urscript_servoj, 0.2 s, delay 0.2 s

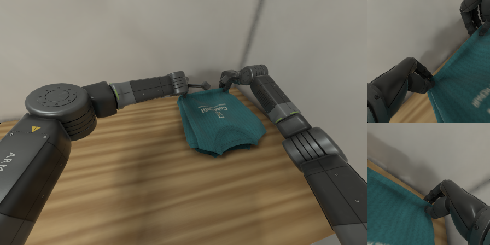R joints 82 20 -45 47 50 -47 0, 809 -206 84, 33 9 -94, 91 24 34, 4, tips 11 31 124, 24 48 125, 3 51 127, -13 49 122, -28 49 109. L joints 105 8 -104 61 46 -50 73, 750 -5 84, 35 -3 -94, -94 7 -35, 1, tips 18 -36 125, 21 -53 126, 4 -50 126, -13 -47 122, -27 -49 109. Torso joints 180. Base. Head 0 35. Camera 168 -1 464, 71 0 -70, 0 -100 0
servoj([1.4338, 0.3548, -0.7884, 0.8239, 0.8806, -0.8212, -0.0003]) # right
rq_move(246) # right
set_thumb([0.011, 0.031, 0.124]) # right
set_index([0.024, 0.048, 0.125]) # right
set_middle([0.003, 0.051, 0.127]) # right
set_ring([-0.013, 0.049, 0.122]) # right
set_little([-0.028, 0.049, 0.109]) # right
servoj([1.8292, 0.1334, -1.8111, 1.0711, 0.8077, -0.8752, 1.2722]) # left
rq_move(253) # left
set_thumb([0.018, -0.036, 0.125]) # left
set_index([0.021, -0.053, 0.126]) # left
set_middle([0.004, -0.050, 0.126]) # left
set_ring([-0.013, -0.047, 0.122]) # left
set_little([-0.027, -0.049, 0.109]) # left
set_torso([0.180])
set_base([0.000, 0.000, 0.0000])
set_head([-0.0011, 0.6114])

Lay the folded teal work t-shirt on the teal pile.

servoj([1.4414, 0.3322, -0.7867, 0.7709, 0.8914, -0.7980, -0.0298]) # right
rq_move(255) # right
set_thumb([0.018, 0.057, 0.115]) # right
set_index([0.019, 0.035, 0.119]) # right
set_middle([0.005, 0.041, 0.122]) # right
set_ring([-0.013, 0.047, 0.122]) # right
servoj([1.8161, 0.1244, -1.8106, 1.0404, 0.8094, -0.8582, 1.2568]) # left
rq_move(255) # left
set_thumb([0.018, -0.061, 0.115]) # left
set_index([0.020, -0.038, 0.120]) # left
set_middle([0.005, -0.042, 0.122]) # left
set_little([-0.028, -0.049, 0.109]) # left
set_base([0.000, 0.000, 0.0003])
set_head([-0.0027, 0.6118])
